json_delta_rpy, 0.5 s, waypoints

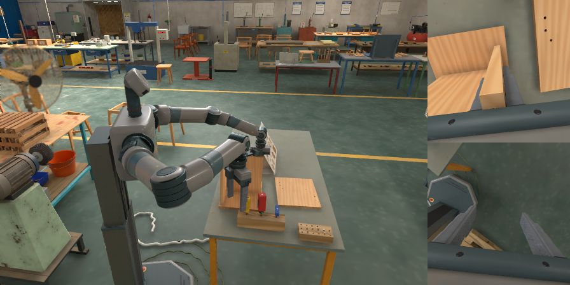R 464 -385 489, 0 0 -100, 34 -94 0, 90. L 755 354 183, 0 0 -100, 96 -27 0, 17. Base. Camera 282 -1335 1220, 9 90 -44, 99 -10 -1

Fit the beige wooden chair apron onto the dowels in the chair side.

{"right": {"position": {"x": 2.2, "y": 1.3, "z": -0.8}, "rotation": {"roll": -0.1, "pitch": 0.1, "yaw": 0.0}}, "left": {"position": {"x": 3.0, "y": 1.9, "z": -6.5}, "rotation": {"roll": -0.1, "pitch": 0.4, "yaw": 0.1}, "grip": 0.00}, "base": {"forward": 0.2, "left": 0.0, "turn_left": 0.0}}
